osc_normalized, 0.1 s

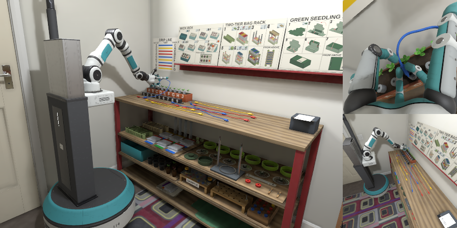R 814 147 907, 94 -10 -34, -35 -11 -93, 21, tips 0 -19 133, 110 -36 132, 12 15 132, -12 14 132, -113 -37 129. Base. Camera -622 -1312 1173, 71 65 -27, 68 -74 2

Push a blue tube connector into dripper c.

[-0.003, -0.001, 0.025, 0.000, 0.000, 0.000, 0.75, 0.000, 0.000, 0.000, 0.000, 0.000, 0.000, 0.000, 0.000, 0.000, 0.000, 0.000, 0.000, 0.000, 0.000, 0.000, 0.000, 0.000, 0.000]
